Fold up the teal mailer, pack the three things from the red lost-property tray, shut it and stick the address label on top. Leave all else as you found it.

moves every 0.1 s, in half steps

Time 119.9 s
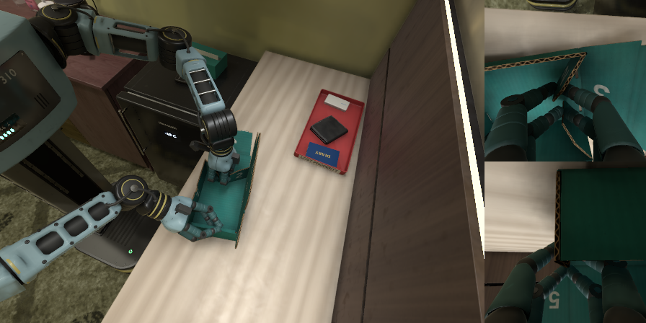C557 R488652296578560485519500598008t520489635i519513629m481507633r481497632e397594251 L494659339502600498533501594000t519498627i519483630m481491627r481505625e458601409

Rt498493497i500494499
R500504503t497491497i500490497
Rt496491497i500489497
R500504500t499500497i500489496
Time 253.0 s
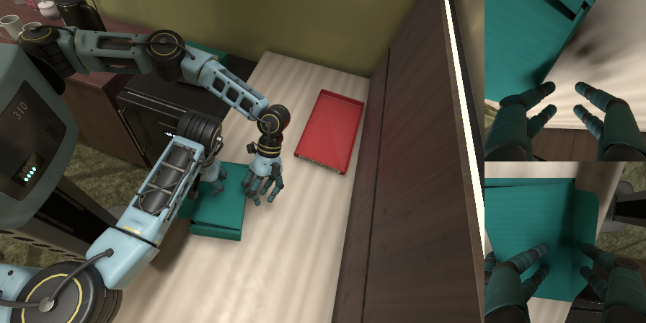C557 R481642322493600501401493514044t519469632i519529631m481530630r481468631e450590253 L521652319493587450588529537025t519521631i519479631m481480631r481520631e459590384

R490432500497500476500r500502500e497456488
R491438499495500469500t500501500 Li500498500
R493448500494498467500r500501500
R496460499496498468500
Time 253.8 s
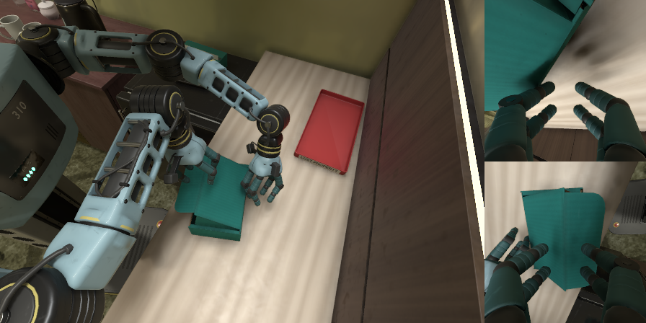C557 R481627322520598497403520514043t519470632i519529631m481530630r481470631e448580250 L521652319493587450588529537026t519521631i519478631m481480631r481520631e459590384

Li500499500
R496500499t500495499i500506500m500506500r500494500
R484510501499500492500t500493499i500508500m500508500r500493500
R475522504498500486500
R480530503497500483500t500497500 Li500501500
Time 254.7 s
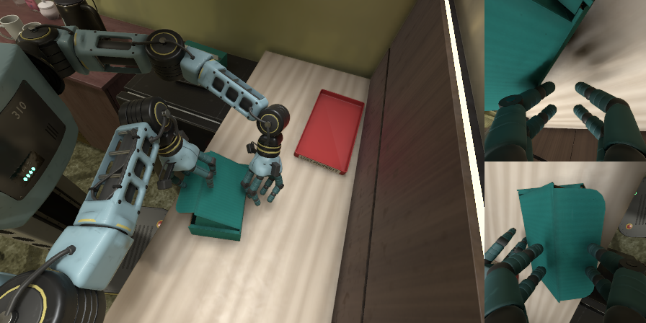C557 R479634322532595496406532513058t519463631i519537631m481537630r481463631e448582249 L521652319493587450588529537025t519521631i519479631m481480631r481520631e459590384

R515530496499500492500
R522520496
R529508494501500498500m500500501
R533500494502500504500i500499501m500499501
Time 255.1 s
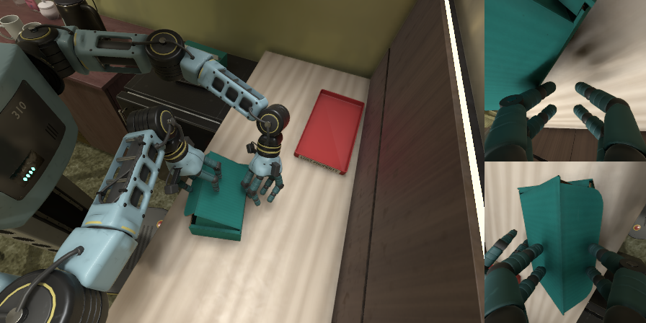C557 R483638322535594495407535513059t519463631i519539631m481539631r481463631e449584250 L521652319493587450588528537024t519521631i519480631m481480631r481520631e459590384

R536496494501500508500 Li500499500
R536500494500500510500
R533504494501500508500i500496500m500496500
R522506496
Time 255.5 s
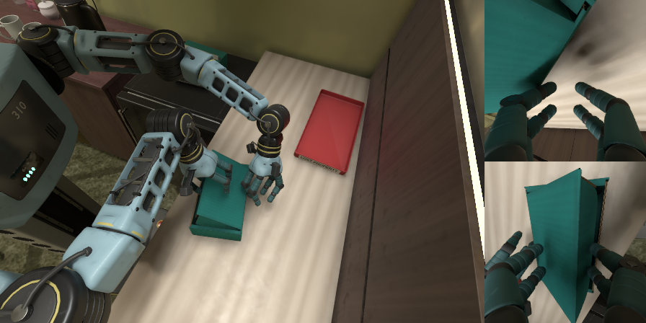C557 R489638321529596496405529513061t519463631i519540632m481540631r481463631e449585251 L521652319493587450588529538023t519521631i519481631m481480631r481520631e459590384

Ri500495500m500495500 Li500497501
Ri500495500m500495500
Ri500495500m500495500
Rm500495500 Li500496501
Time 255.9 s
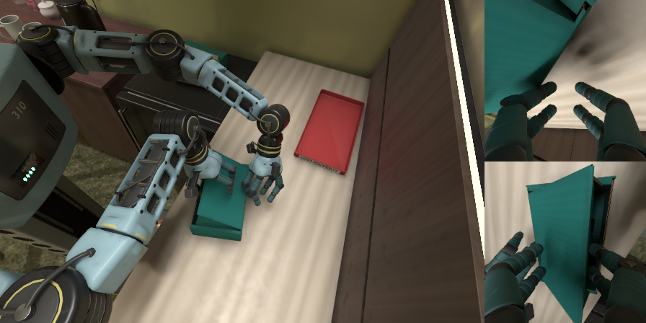C557 R491639321528596497405528513059t519463631i519538631m481539631r481463631e449585251 L521652319493587450588529538023t519521631i519481631m481480631r481520631e459590384

Ri500495499m500495500
Rm500495500
Li500495501
Rm500495500
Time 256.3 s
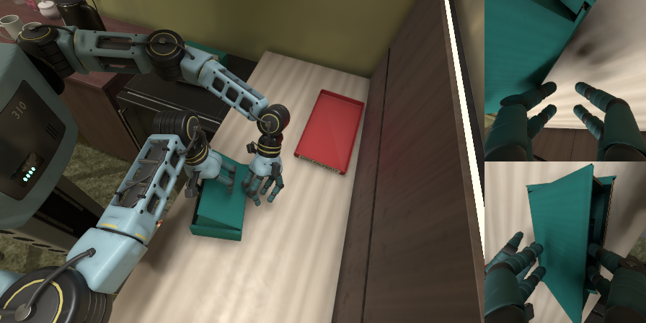C557 R491639321528596497405529513058t519463631i519537631m481537631r481463631e449585251 L521652319493587450588529538024t519521631i519481631m481480631r481520631e459590384

hold
R497506500 Li500495501
R496518499i500497500m500496499
R490524500500500503500 Li500494501
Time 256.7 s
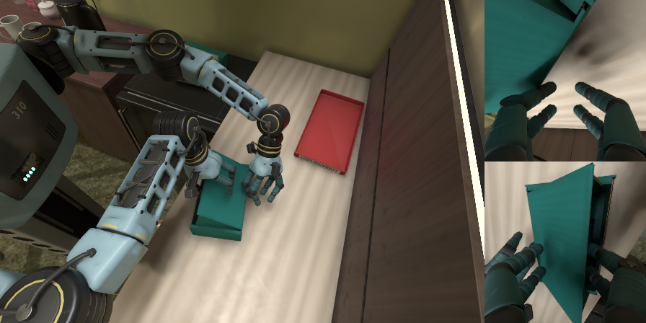C557 R490639321528596497405529513057t519463631i519536631m481536631r481463631e449586251 L521652319493587450588529538024t519521631i519480631m481480631r481520631e459590384

R487526501500500507500
R482520502501500516500m500498500e500510503
R477514501503498527500i500499500e503510507
R474510501506500533500m500499500e503510510
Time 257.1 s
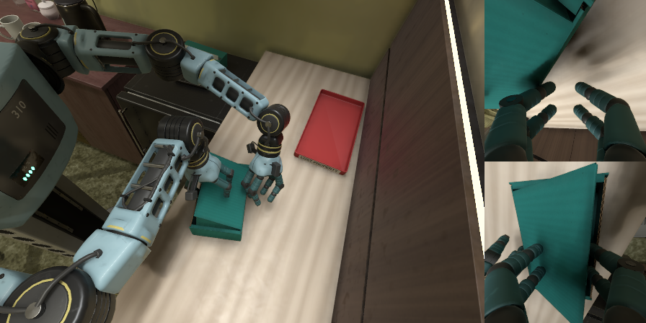C557 R488643321520598497403520513057t519462631i519535631m481536631r481462631e449588251 L521652319493587450588529537026t519521631i519479631m481480631r481520631e459590384

R472514502504500535500
R473518503504500535500t500501500r500501500
R478518504504500535500t500505500i500493500m500493500r500507500 Li500499500
R483516503504500530500t500510500i500487499m500487499r500514500 Li500503499
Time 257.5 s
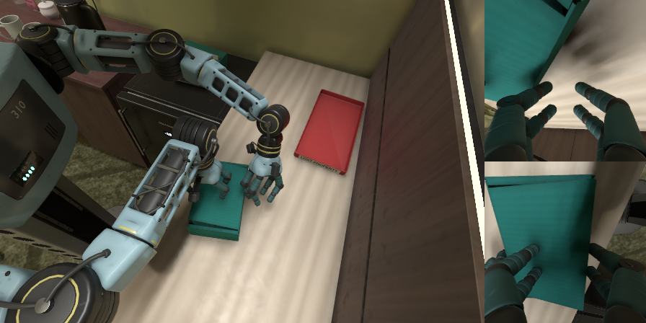C557 R484645321503600500401503514063t519458631i519537631m481537631r481458631e449590253 L521652319493587450588529537029t519521631i519475632m481480631r481520631e459590384

Rt500512499i500486498m500486498r500516499 Li500504499
Rt500513500i500485498m500485498r500518499
R493510500
Rt500496501i500510501m500510501r500497501
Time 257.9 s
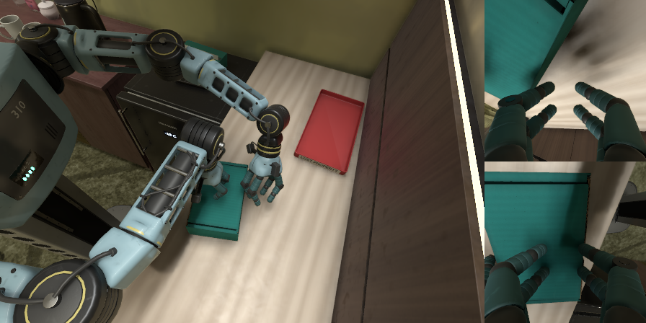C557 R483646322494600501401494514039t519469630i519524630m481524630r481471630e450591254 L521652319493587450588529537026t519521631i519478631m481480631r481520631e459590384

Rt500493501r500491501
Rt500492501r500491501
R497500498502500501500r500494500
Rt500495500r500496500 Lt500498500i500502500m500502500r500498500
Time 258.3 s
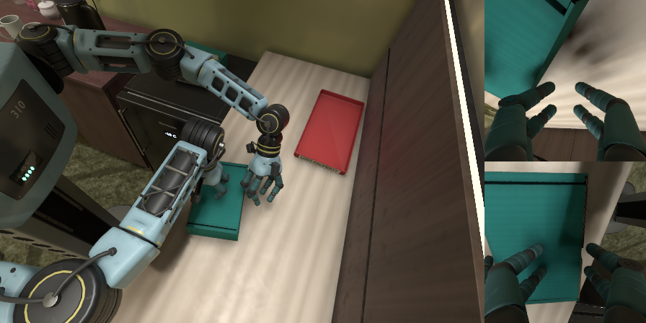C557 R482646322493600501401493514056t519464631i519536631m481536631r481464631e450592254 L520652319493587450588528537026t519521631i519479631m481480631r481520631e459590384

R500486497r500498500 L507490497t500495500i500505500m500505500r500495500
R497466493r500499500 L517474497
R498452482t500501500r500501500 L517448507t500495500i500505500m500505500r500495500
R497454466t500503500 L511424523t500495500i500505500m500505500r500495500
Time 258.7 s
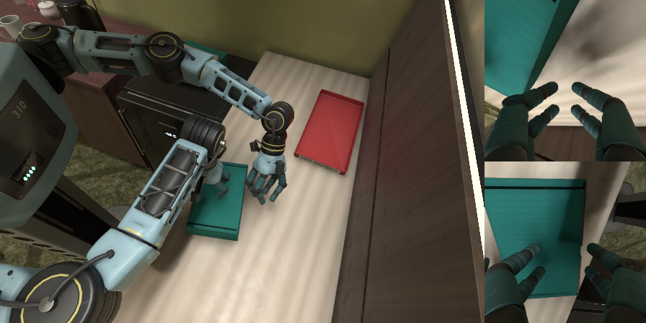C557 R483642321493600501401493514061t519460631i519537631m481537631r481462631e449590253 L523648319493586450588529537016t519516631i519483631m481484631r481516631e459589381

R499472453500498490500 L507416542t500495500m500505500r500495500
R503492448499496477500 L504426557t500495500i500504500m500505500r500495500
R509504440500494466500 L496450564502492504500t500495500i500505500m500505500r500495500
R510508431499492460500e473492421 L481472565505480506500t500495500m500505500r500495500
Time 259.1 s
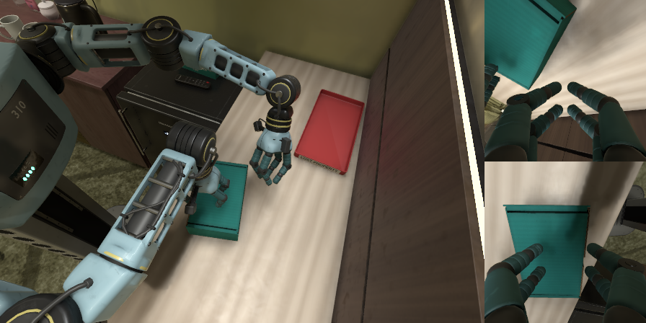C557 R483639313501600501401501512058t519462631i519537631m481537631r481463631e447588243 L525636326493587450588528538007t519510631i519487631m481489631r481511631e458583387

R511508419499492457500e462494409 L468490568506468509500t500495500i500505500m500505500r500495500
R512506410499492457500e453496407 L459496574506462512500t500496500i500505500m500505500r500495500
R511506405499492457500e442502402 L454498578507458515500i500505500
R513506403499492457500 L453498580508456516500t500497499i500503499m500503499r500496499
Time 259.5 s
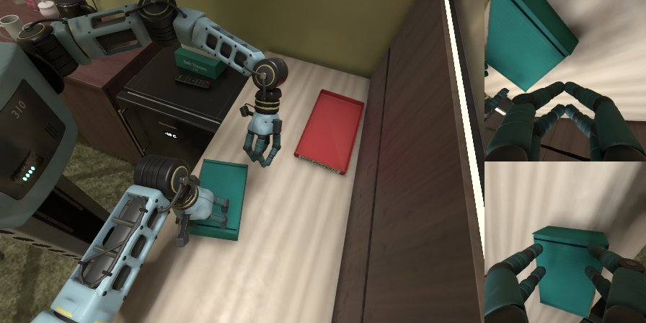C557 R487641297530595502405529507058t519462631i519537631m481537631r481463631e439588226 L519635340499588453575532557000t519506632i519492632m481493632r481507632e454578405

R511506402500492456500 L455498581510456514500t500495498i500506497m500506497r500493497
R513506403500492456500 L455498581510456514500
R513508403500492456500 L455498581510456514500m500506497
R514506402500492456500 L455498581508454516500
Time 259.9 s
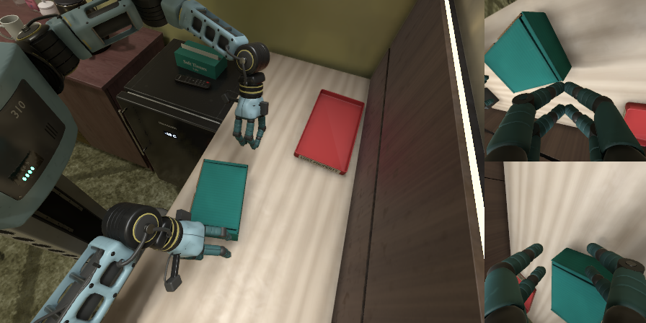C557 R490641280554584505416554503058t519463631i519537631m481537631r481463631e425590210 L512634354504591458554534577000t519505631i519492631m481494631r481506632e445573419

R514508402500492456500 L456500582508454516500
R514508402500494456500 L456500582508456516500
R514508402500494456500 L456500582511456515500e454486544
R514506402498492454500 L456500582511456515500t500497498i500505498r500494497e451494544
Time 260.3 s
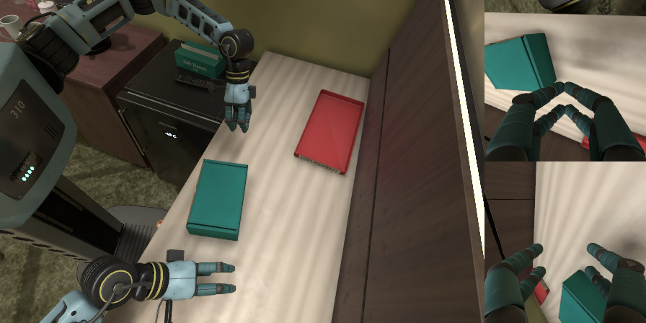C557 R494643263574567508433574500058t519463631i519537631m481537631r481463631e406593200 L504634369506593463528533590000t519505631i519492631m481494631r481506632e436571429

R514506402498492454500 L456498582511456515500e451508544
R511506405500492456500 L457498580510456514500m500505498
R509506418500494463500 L459498581510454514500r500495498
R506506436499494470500 L459498581510454514500i500504498e451522538
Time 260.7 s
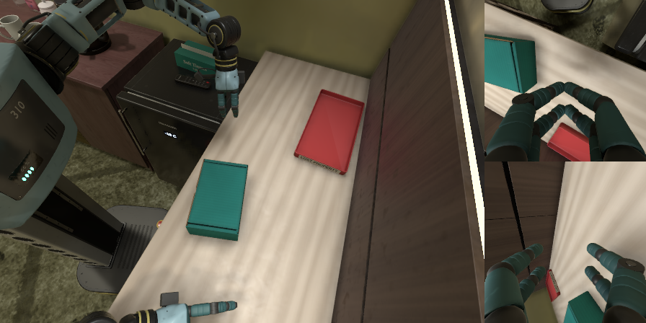C557 R497643248587548511452588497058t519463631i519537631m481537631r481463631e391594196 L498634381507595470504530595000t519505631i519492631m481494631r481506631e427573437

R505504459498496482500 L462500574510460514500t500497499e458524531
L469500561508468513500
L480500542506478509500
Lr500495497
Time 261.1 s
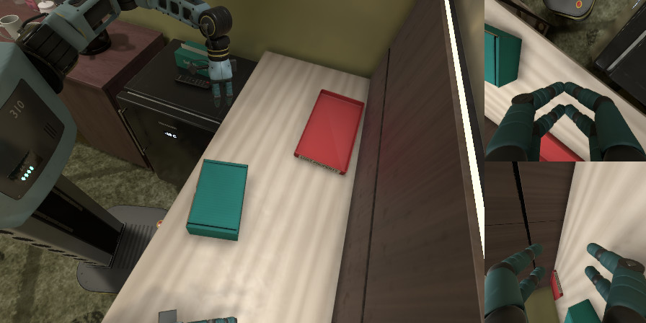C557 R498644241591539513462592495058t519463631i519537631m481537631r481463631e388593195 L491634394506597476478525594000t519505631i519492631m481494631r481506631e420577442

R498500499
Lm500504497r500496497
Lt500498499m500504498r500496498
Li500504498m500504498
B499500494
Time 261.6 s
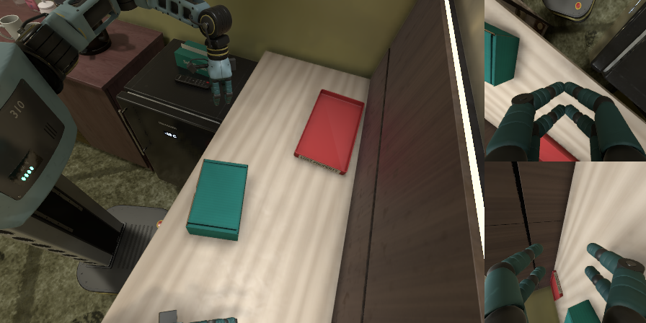C557 R498644241591539513462592495058t519463631i519537631m481537631r481463631e388593195 L491634395506597477476524594000t519505631i519492631m481494631r481506631e419577442

B496499481
B492499464
B488499450
B486499440
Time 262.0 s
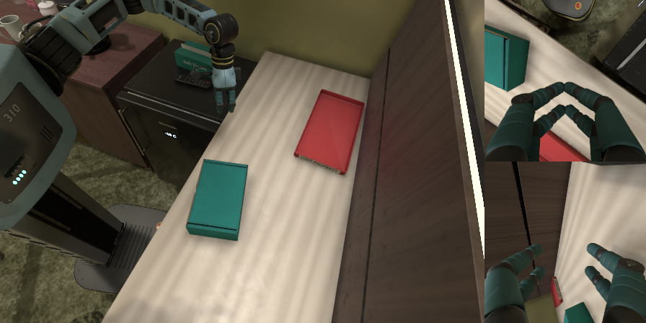C557 R486644229592539504461592499058t519463631i519537631m481537631r481463631e372593194 L494634383503597476486524596000t519505631i519492631m481494631r481506631e427577437

B484498434
Lm500503498 B484498432
Li500503498r500496498 B485498436
B487499444
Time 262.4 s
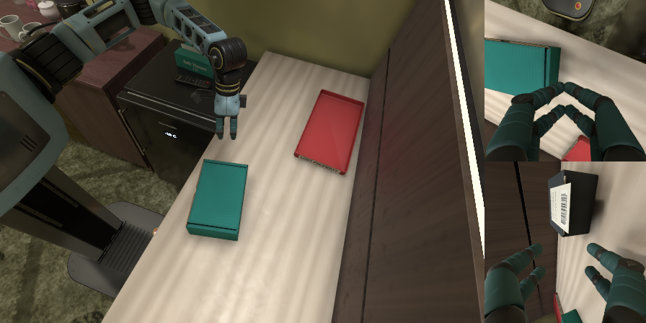C557 R461644210591538487462592506058t519463631i519537631m481537631r481463631e340593196 L496634359499597476503524597000t519505631i519492631m481493630r481506631e442577423

B490499456
R500498503 B494499471
hold
hold
